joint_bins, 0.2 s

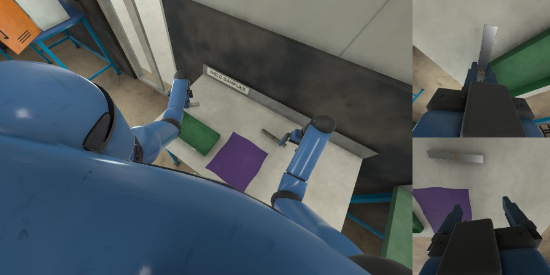R joints 2 17 98 0 -115 -2, 525 -233 164, 0 0 -100, 0 -100 0, 94. L joints 22 30 62 0 -92 -78, 574 414 74, 0 0 -100, -83 -56 0, 20. Torso joints 817. Base. Camera 86 28 861, 38 19 -90, 45 -90 0

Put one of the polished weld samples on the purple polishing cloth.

126 130 119 130 137 106 222 122 119 143 128 122 126 1 128 128 128 128
